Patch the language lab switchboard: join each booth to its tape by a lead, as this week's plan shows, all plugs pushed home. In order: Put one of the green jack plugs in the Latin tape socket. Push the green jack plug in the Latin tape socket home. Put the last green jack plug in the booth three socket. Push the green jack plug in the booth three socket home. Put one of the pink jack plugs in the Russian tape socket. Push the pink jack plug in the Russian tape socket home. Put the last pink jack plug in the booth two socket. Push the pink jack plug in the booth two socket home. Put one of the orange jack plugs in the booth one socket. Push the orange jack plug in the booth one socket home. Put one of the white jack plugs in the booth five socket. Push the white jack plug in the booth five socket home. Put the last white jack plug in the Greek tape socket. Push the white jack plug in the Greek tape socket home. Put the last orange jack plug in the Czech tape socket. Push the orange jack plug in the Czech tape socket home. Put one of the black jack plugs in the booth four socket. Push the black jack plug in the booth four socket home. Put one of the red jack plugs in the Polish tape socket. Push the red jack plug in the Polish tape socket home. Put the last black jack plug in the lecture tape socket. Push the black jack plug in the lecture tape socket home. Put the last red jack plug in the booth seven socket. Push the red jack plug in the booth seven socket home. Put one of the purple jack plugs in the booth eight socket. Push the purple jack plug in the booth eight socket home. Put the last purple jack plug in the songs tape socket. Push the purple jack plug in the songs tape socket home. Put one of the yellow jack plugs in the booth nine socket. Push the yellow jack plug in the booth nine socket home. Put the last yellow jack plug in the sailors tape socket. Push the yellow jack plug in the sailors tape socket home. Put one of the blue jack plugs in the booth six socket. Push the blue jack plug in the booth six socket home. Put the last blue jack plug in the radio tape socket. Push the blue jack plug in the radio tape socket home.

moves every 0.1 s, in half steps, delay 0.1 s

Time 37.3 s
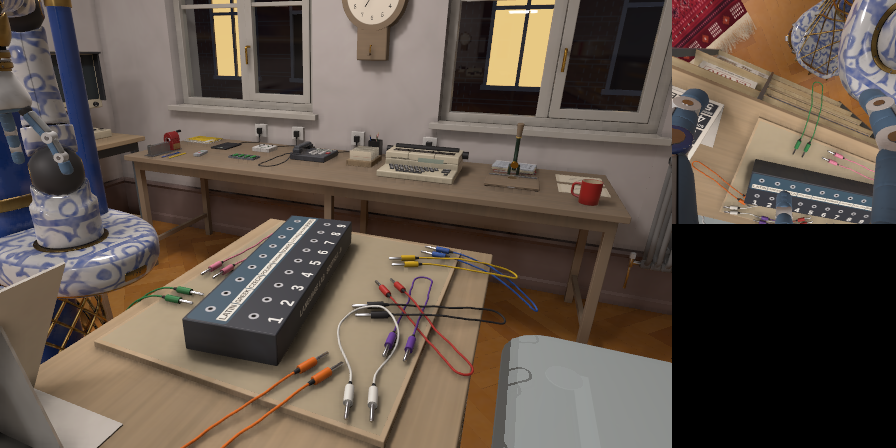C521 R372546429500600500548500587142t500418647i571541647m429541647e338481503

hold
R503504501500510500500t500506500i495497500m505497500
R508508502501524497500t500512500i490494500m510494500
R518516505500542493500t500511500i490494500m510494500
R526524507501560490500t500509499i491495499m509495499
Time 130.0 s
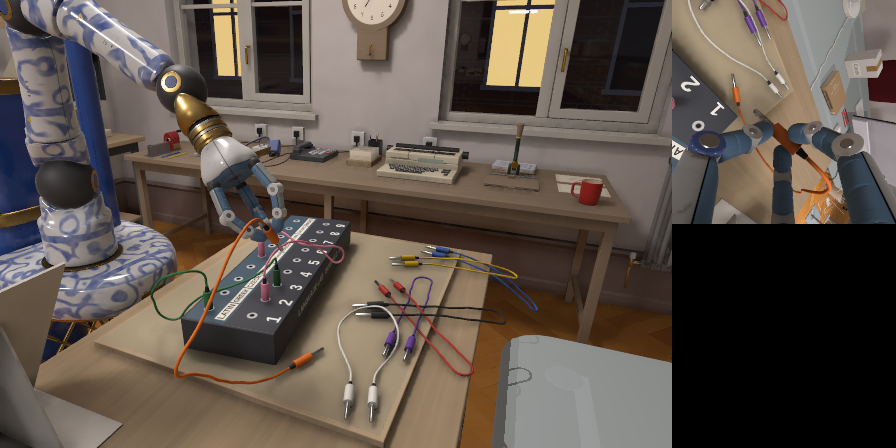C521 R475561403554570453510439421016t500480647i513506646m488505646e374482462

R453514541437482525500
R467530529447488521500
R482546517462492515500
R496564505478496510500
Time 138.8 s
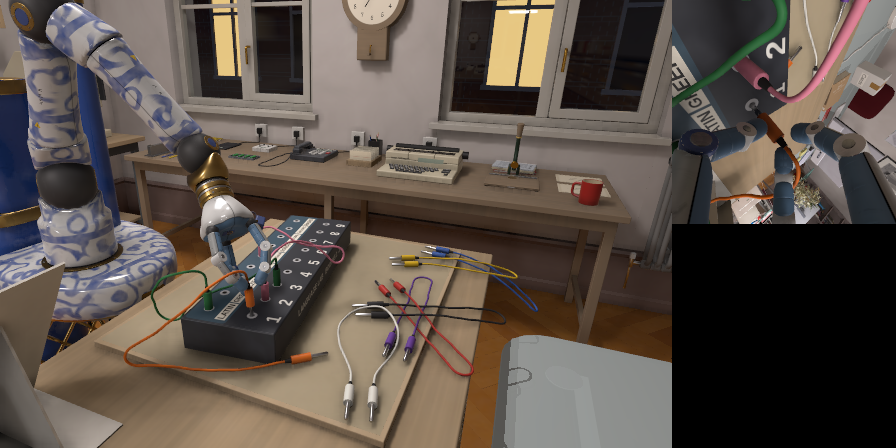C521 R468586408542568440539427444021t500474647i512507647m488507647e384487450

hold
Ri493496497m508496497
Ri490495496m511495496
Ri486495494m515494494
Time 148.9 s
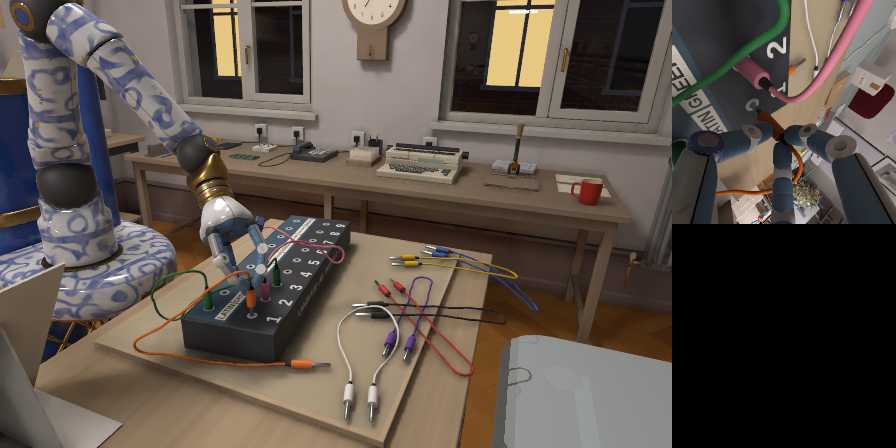C521 R468586408542568440539427444010t500479646i509503647m491503647e384487450

Ri481494489m520495489
Ri479495487m522496487
Ri478497487m522498487
hold
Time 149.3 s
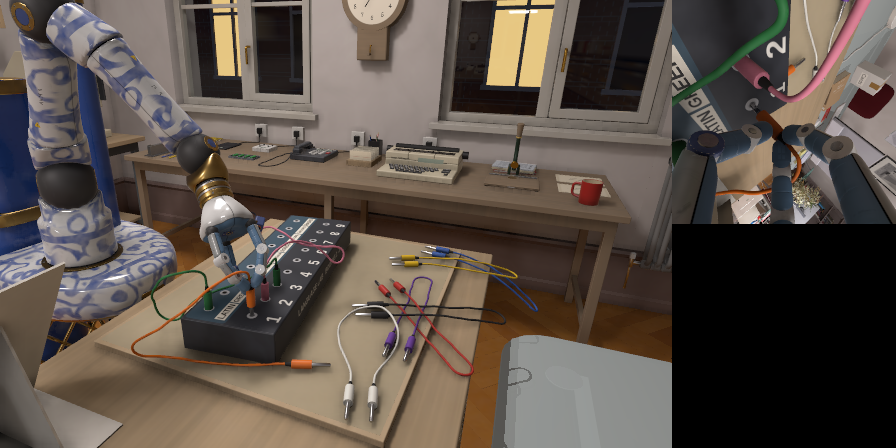C521 R468586408542568440539427444009t500479646i508502647m492502647e384487450

hold
R499506503
R499512506
R499516503
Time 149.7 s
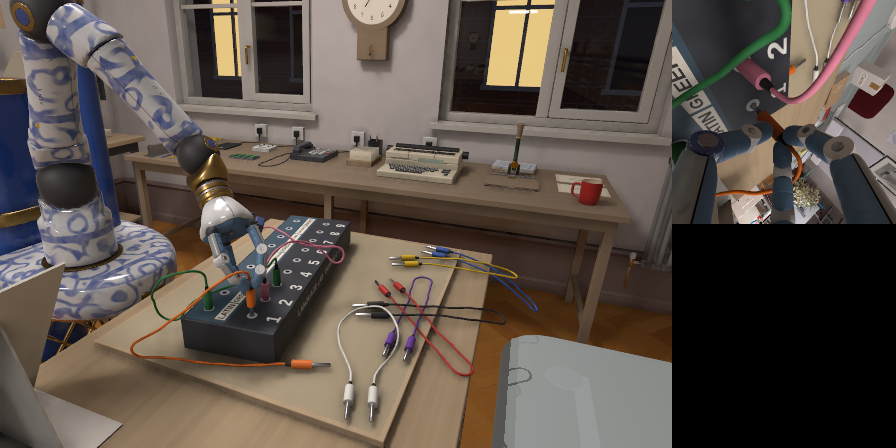C521 R468587408542568440539426444010t500479646i508504647m492504647e384487450

R500518500
R501516497
R502516499
R502520499
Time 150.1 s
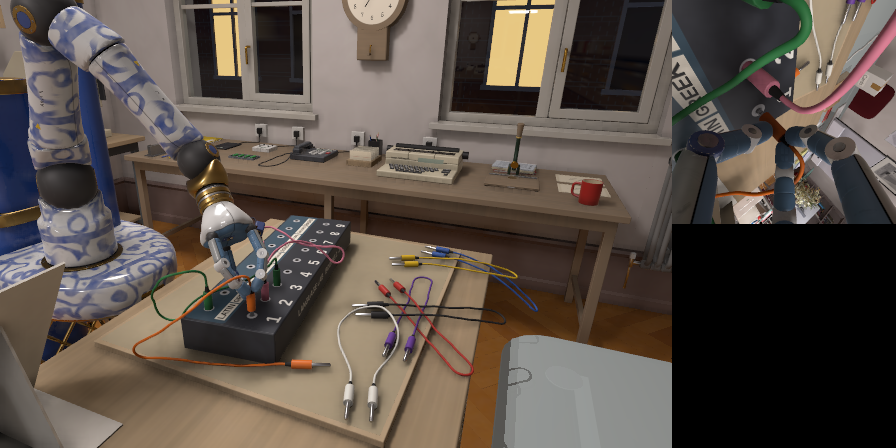C521 R468589408542568440539426445012t500479646i508506647m492506647e386488448

R502522499i492493494m507493494
R501524497i489488491m510488491
R502524496i488486490m513484489
R501526497
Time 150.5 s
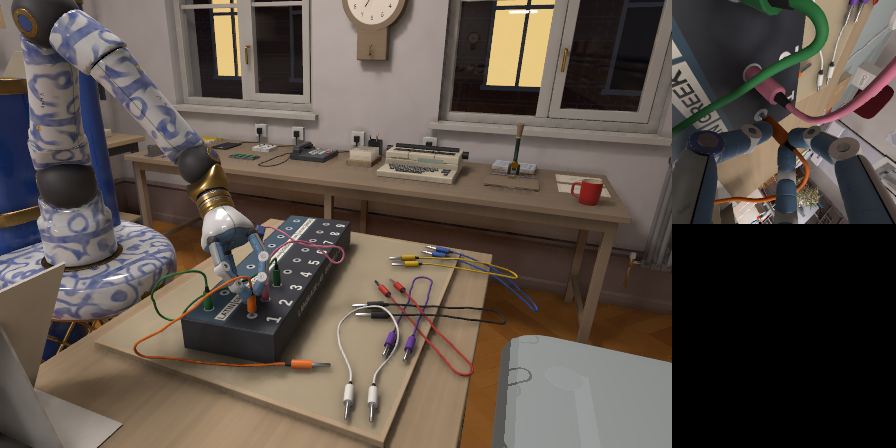C521 R468592408542567439539426445011t500479646i508505645m491505645e387489446

R502524499i488491492m513489491
R498518501i489490491m512488490
hold
hold
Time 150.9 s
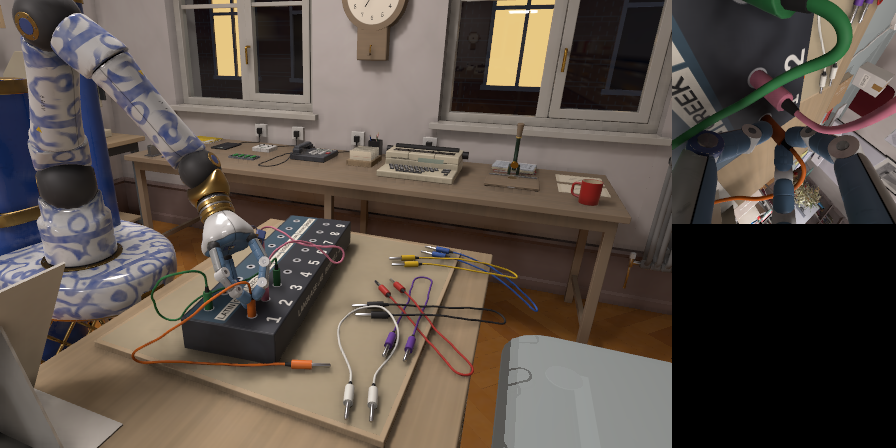C521 R468593408543567439538426445011t500479646i509505645m492504645e388490445

hold
Rt500501500
Ri506503501m495502500
R498504504t500499501i513508503m486509503
R498494504i515508503m484509503
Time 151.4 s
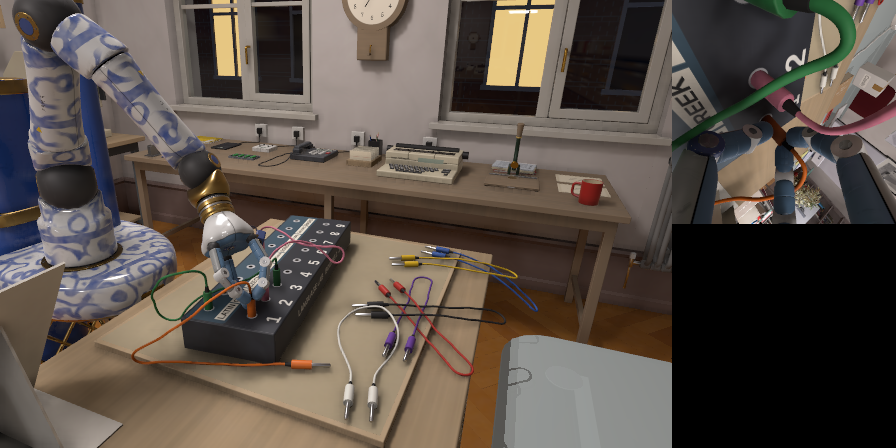C521 R468593408542567440539426445014t500480646i510507645m490507644e388490445

R499488503t500498500m486508503
R498490501i502501501m496502501
R496492505i498499499m501499500
R491488511i496498499m504497499
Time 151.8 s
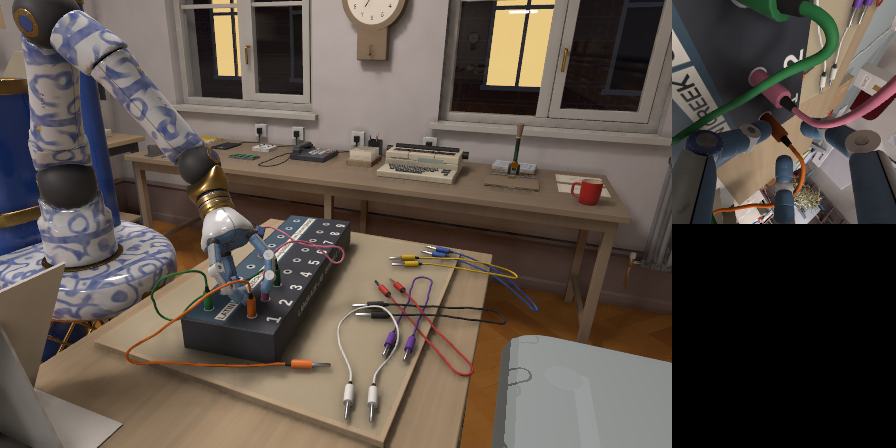C521 R468592409542568440539427444034t500478647i522513647m477514647e387489447

R482476524
R478464532
R476458535
R477462534m501500500
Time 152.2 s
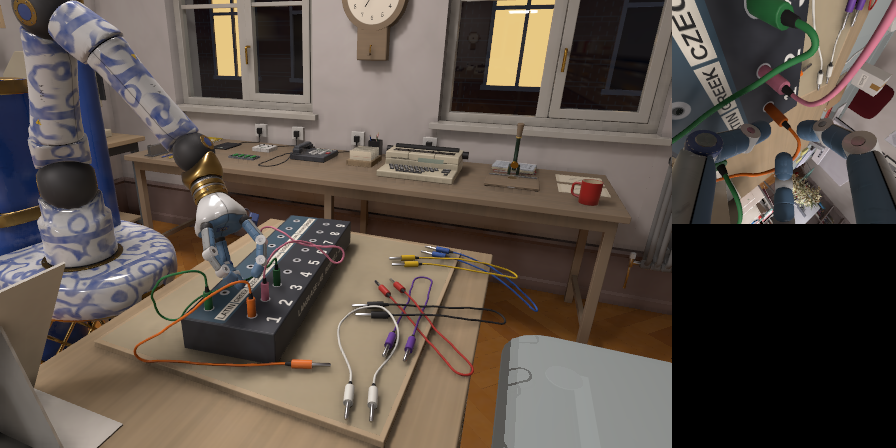C521 R463584415542568440539427444029t500477647i519511646m480511646e380484458

R487478521
hold
hold
R500500500
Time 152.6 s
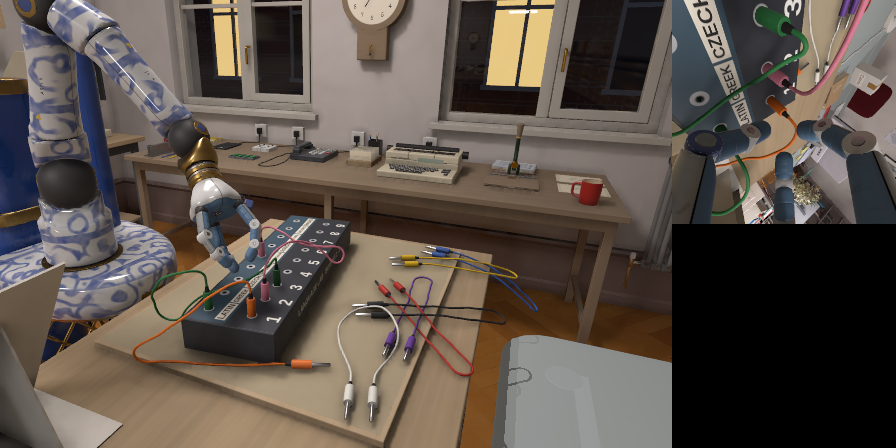C521 R462582418542568440539427444029t500477647i519511646m481511646e377482464

hold
R500498500499498503500t500502500i499499500m501499500
R507488496495492511500t500504498i495497498m505497498
R513474491489482519500t500502500i499499500m501499500
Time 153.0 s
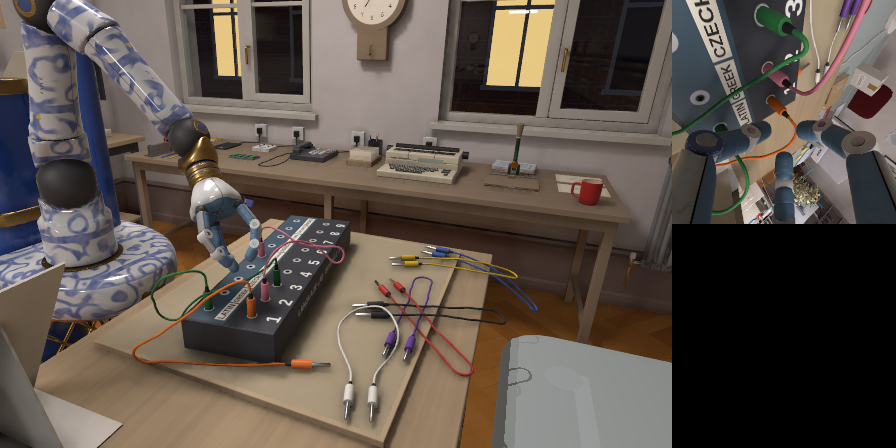C521 R462581418541568440541427445027t500478646i519511646m481511646e377482464

R522456486479470533500t500504499i495497498m505497498
R530444480473460547500t500499501i501501501m499501501
R537450476471454553500
R539466472472450555500e521512452
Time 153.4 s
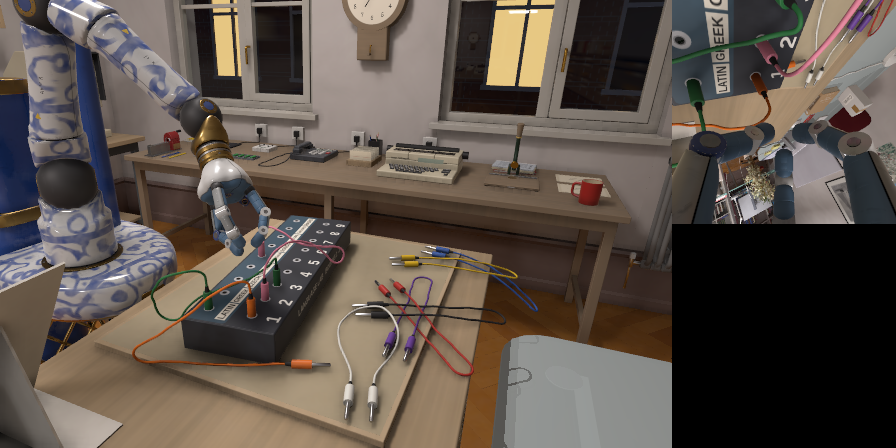C521 R467571414537570439571436470021t500481646i516509646m484509646e377482464

R545486470473450557500
R548500468473450557500
R549508470473448557500
R548510468474448558500
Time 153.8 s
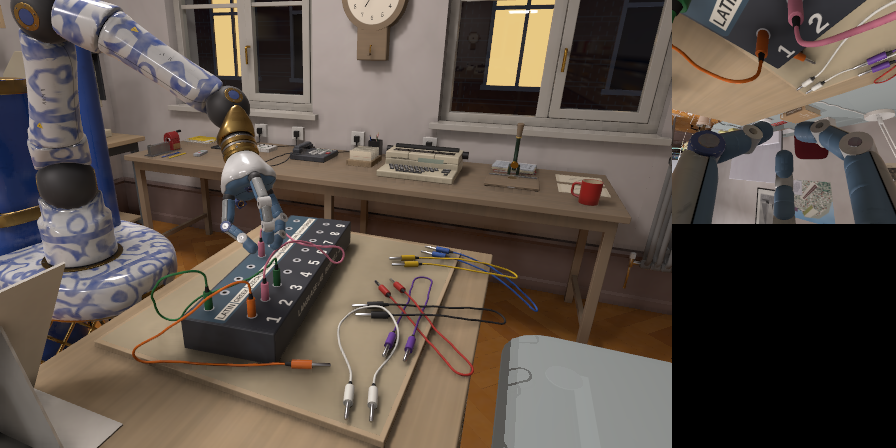C521 R477569408530572437595471512024t500480646i517510646m483510646e384486451

R548510468477448559500
R551512468478448558500
R548510468480446557500
R548510468481446558500
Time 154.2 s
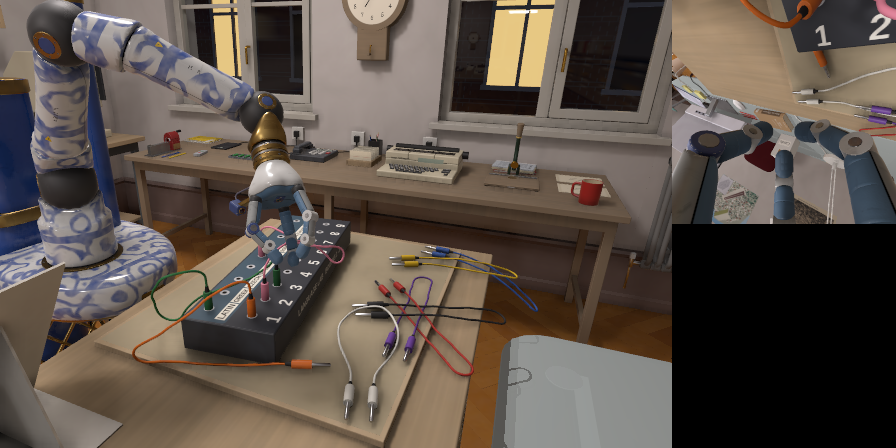C521 R489572400522573436581522554024t500480646i517510646m483510646e398497437

R549510470481446558500
R549514470483448557500
R545522470485452553500
R541534475489456548500e547554481
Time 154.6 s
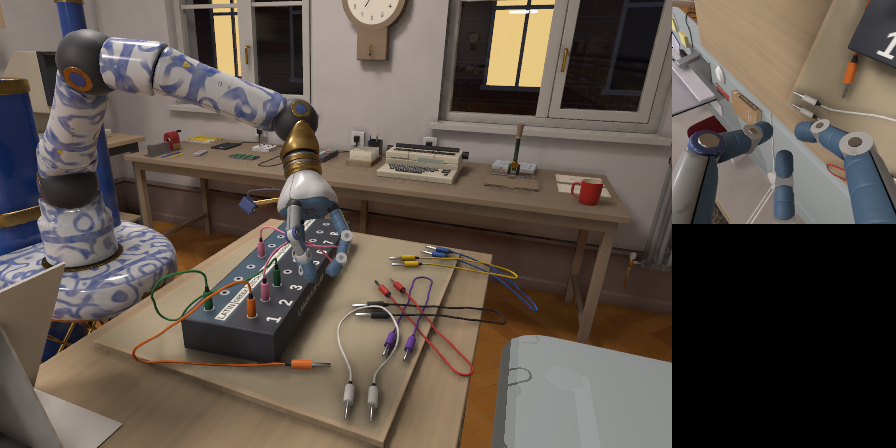C521 R499575393515574435539556573024t500480646i517510646m483510646e411508433

R531554482492464539500
R523572484494472531500
R520582487494476523500
R518586488494478521500
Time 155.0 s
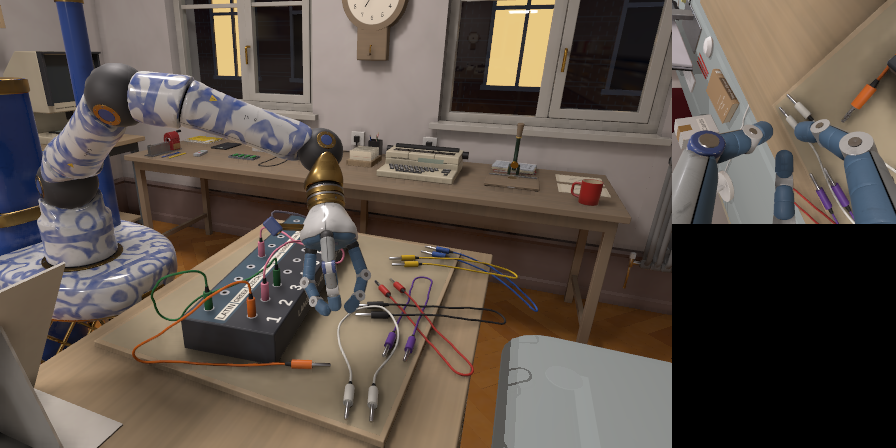C521 R504587389511575434509565575024t500480646i517510646m483510646e418517430

R513582491496482519500
R510572493497486514500e524548489
R508552497498490508500
R503532498
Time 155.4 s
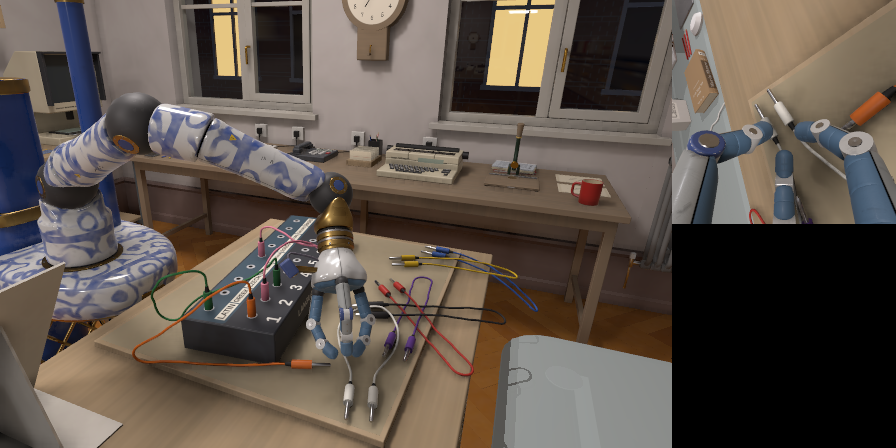C521 R507604388509574434491567574024t500480646i517510646m483510646e424528428

R500514500
R500504500500500500500
hold
hold
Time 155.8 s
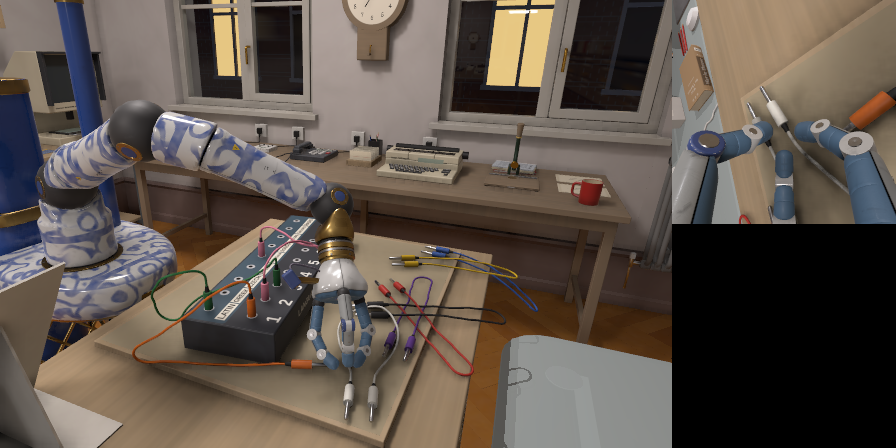C521 R507607387510574434490567573024t500480646i517510646m483510646e426531428

R501502487
R502504474500502500500
R503506469500504500500
R504506471500504500500
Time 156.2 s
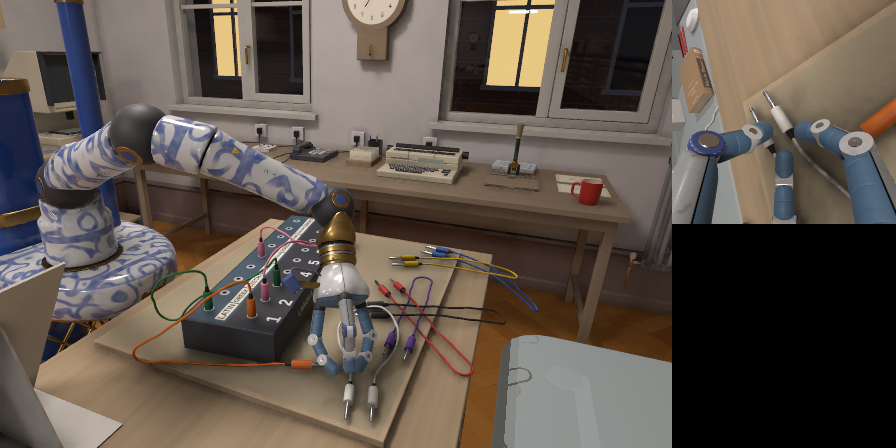C521 R508608383508574434491567574024t500480646i517510646m483510646e426533427

R504506471
R503508472500502500500
R502512482
R501516494
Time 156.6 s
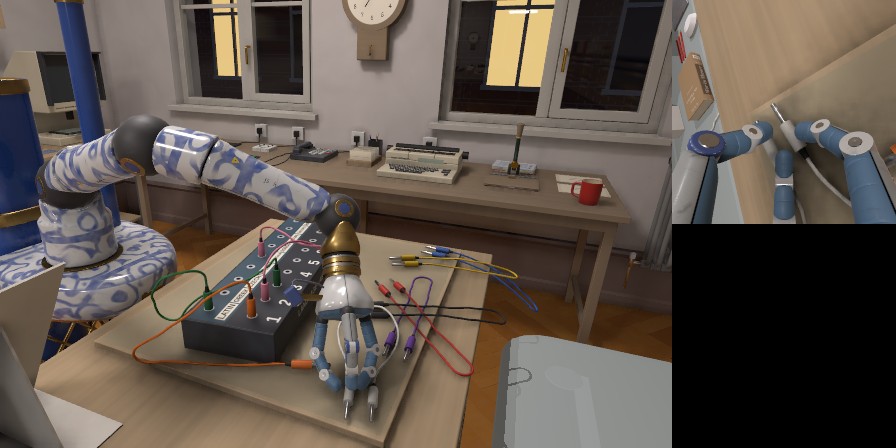C521 R509610377507575434492567574024t500480646i517510646m483510646e427537426

R500514500
R500510500
R500506500
hold
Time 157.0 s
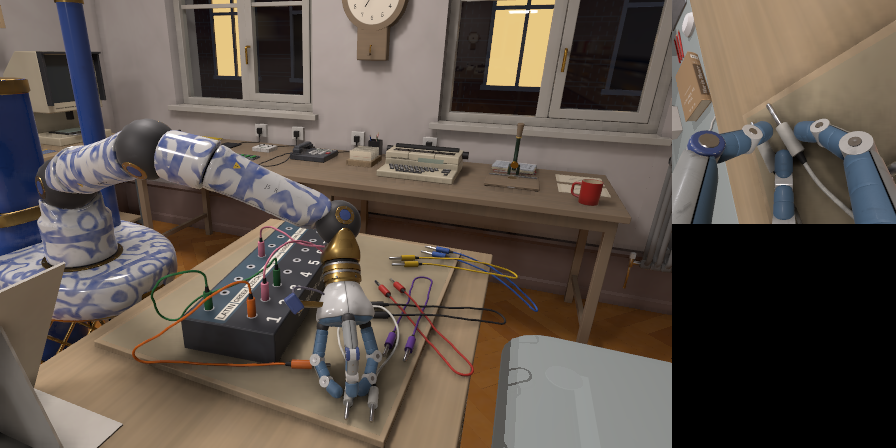C521 R509612378507574433492567574024t500480646i517509646m483509646e428538426

Ri501502501
Rm499502501
Ri491496501m509496501
Ri485493494m515493494
Ri486494494m513494494
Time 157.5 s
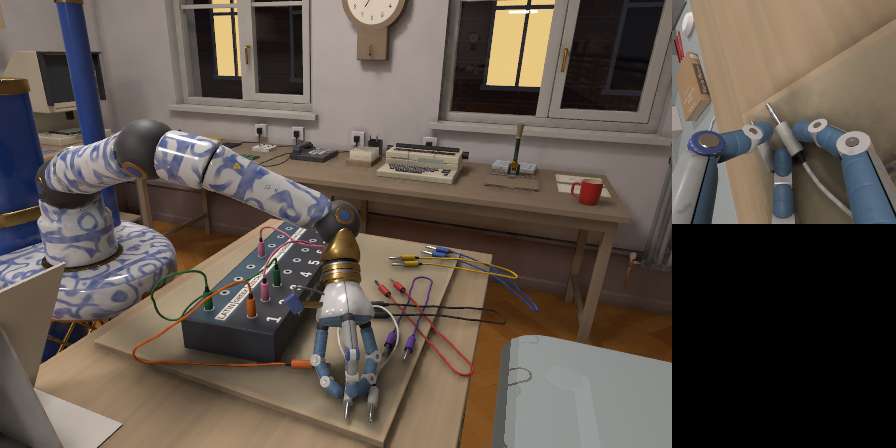C521 R509612378507574434492567574019t500480646i515507647m486507647e428538426

Ri490498495m509498495
Ri491501497m508501497
hold
hold
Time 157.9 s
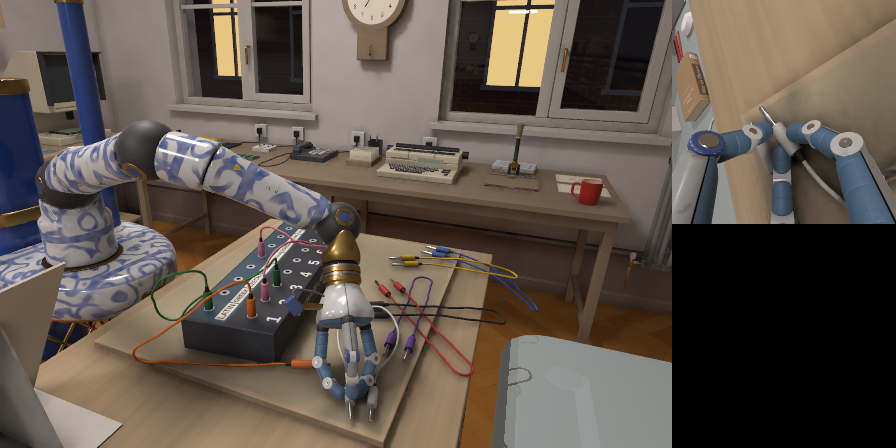C521 R509613377507574434492567574016t500480646i513504646m488505645e428538426

hold
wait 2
R500492500
R500482500
R498466504501502497500
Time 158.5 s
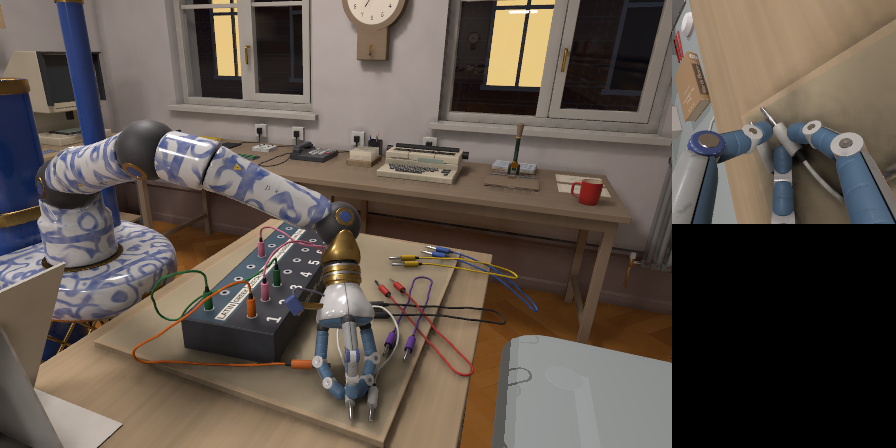C521 R509612377507574434492567574016t500480646i513505646m488506646e428538426

R497452509503502493500
R494436516507504488500e472456494
R490430521509506484500e467450493
R493454514
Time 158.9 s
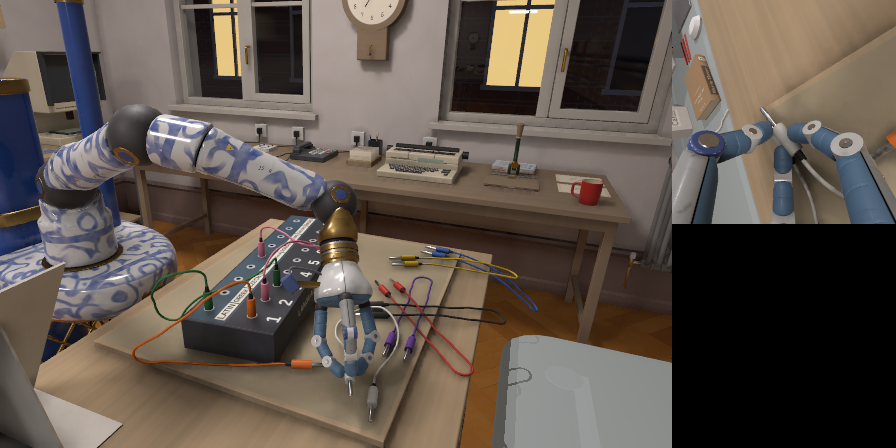C521 R508600380511576436498565576016t500480646i513505646m488506646e422528426

R497484507502502496500
hold
hold
R494462513506504491500
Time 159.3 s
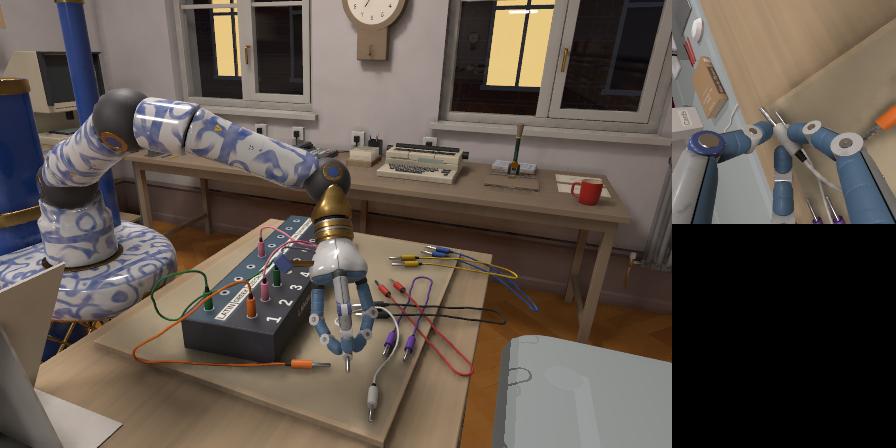C521 R507596382513576437501564577016t500479646i513505646m488506646e421526426

R489426527511508481500
R485410532513510477500
R486412533514510478500e455448504
R486420540519514475500e451452502
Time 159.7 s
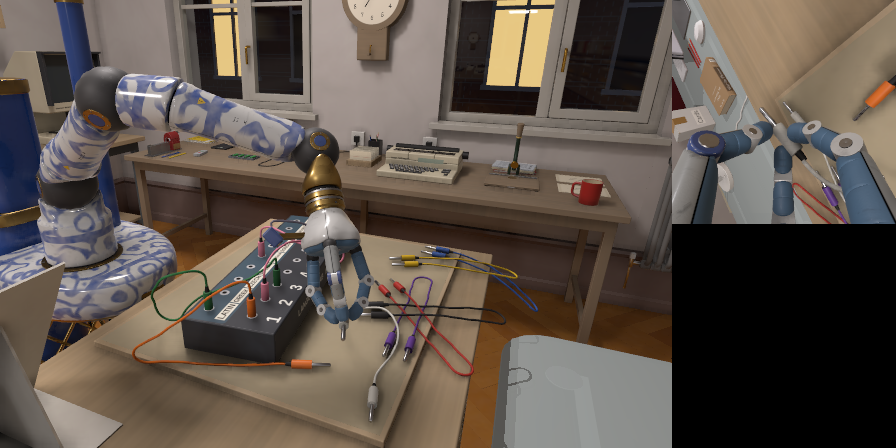C521 R506583386519578441512558581016t500479646i513505646m488506646e414517427

R480428549525516469500
R474442563534520461500
R469456576544526454500
R467466587553530453500
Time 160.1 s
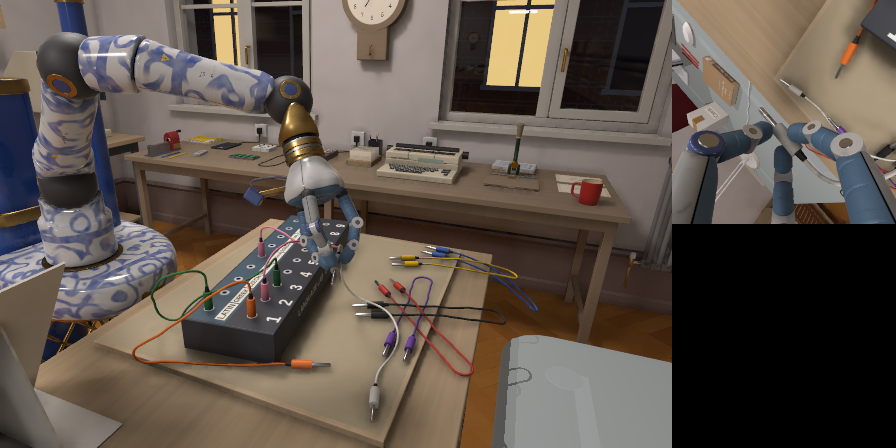C521 R501567400534582455537532587016t500479646i513505646m488506646e397502429

R466472590558530454500e410456512
R465478593559530458500e415464513
R465482593558528464500
R465490593555524471500
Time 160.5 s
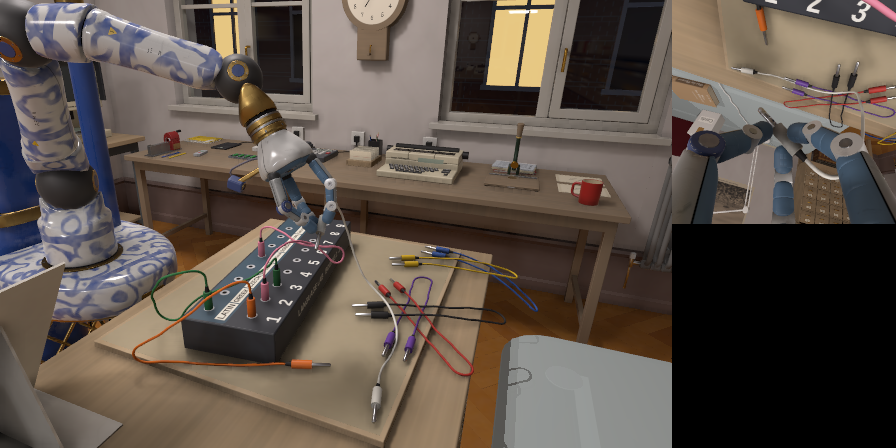C521 R494561420554581479559481578016t500479646i513505646m488506646e379492434

R465498593554520476500
R467502591552516480500
R468502593550516481500
R469504590549514484500
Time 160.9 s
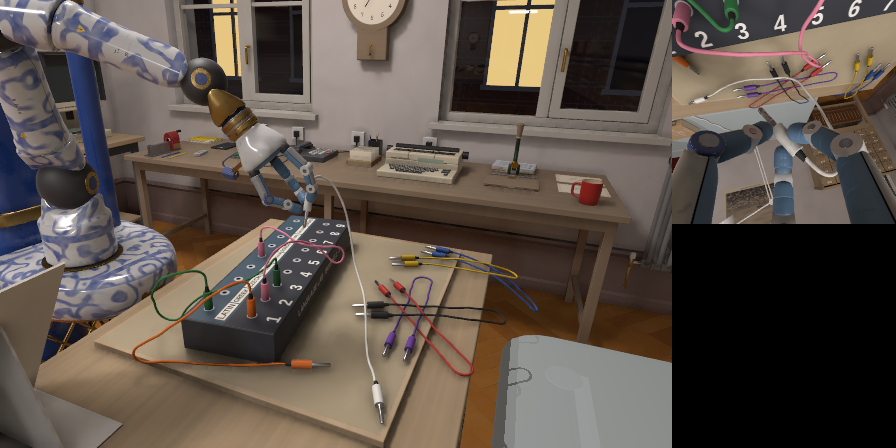C521 R488561438565576497563448558016t500479647i513505646m488506646e370489438

R470510585547512488500
R477526563541510492500
R484544542530506494500
R493564519519502497500
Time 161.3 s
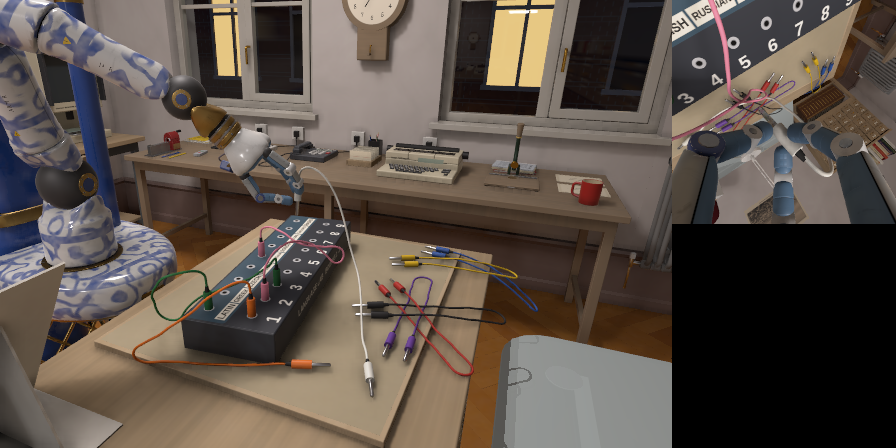C521 R482564456572568513562428531016t500479647i513505646m488506646e363488439

R498576501512502497500
R501574494506502498500
R501562494504500499500
R501542497503500501500
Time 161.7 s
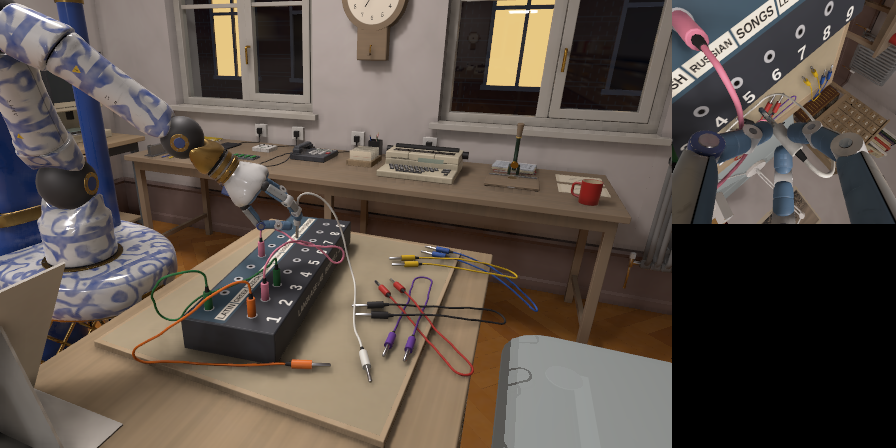C521 R482580458574564519561424521016t500479646i513505646m488506646e372491435

R499524498
R500510500
R500502500
hold
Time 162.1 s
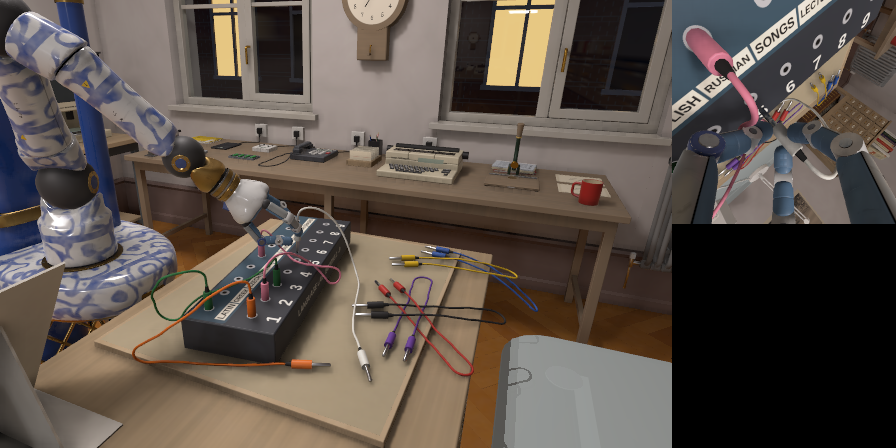C521 R482585458574564519561423521016t500479646i513505646m488506646e375491434

hold
hold
hold
hold
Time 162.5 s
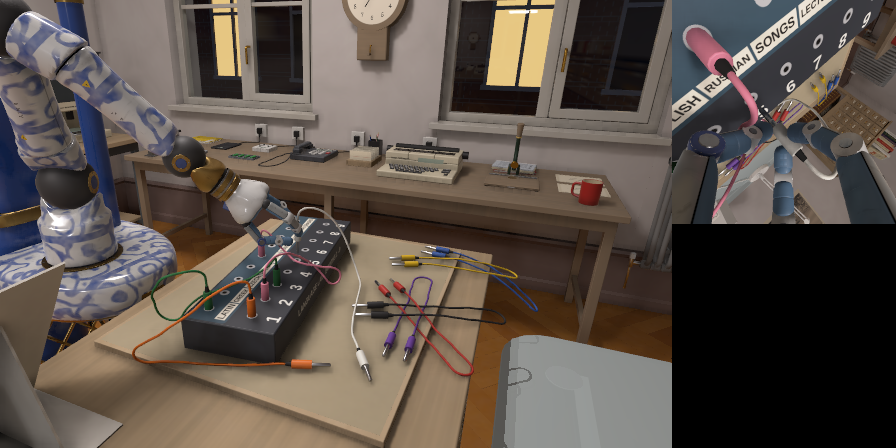C521 R482585458574564519561424521016t500479646i513505646m488506646e375491435

R498506501
R497512502499500498500
R497514502496500498500
R497512502
